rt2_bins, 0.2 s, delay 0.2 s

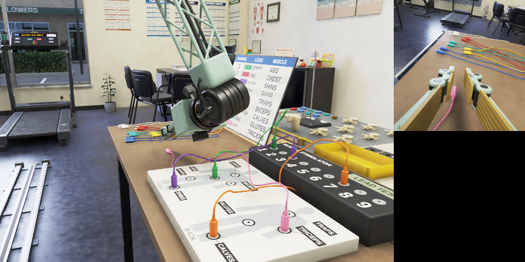R 719 -147 847, -13 89 -44, 99 15 0, 23. Base. Camera 454 -1122 1117, 33 91 -25, 94 -34 0

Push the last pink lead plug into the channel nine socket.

0 127 126 117 128 128 128 225 128 128 128
